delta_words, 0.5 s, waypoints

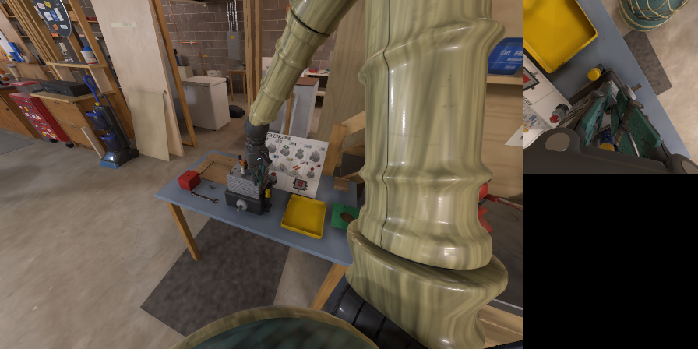R -18 467 569, 0 100 0, -96 0 -28, 12. Base. Head -32 38. Camera 682, 0 62 79, 100 0 0

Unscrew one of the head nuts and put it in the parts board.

R right 11 away 13 ccw 67 close 4 B500500500 E501500
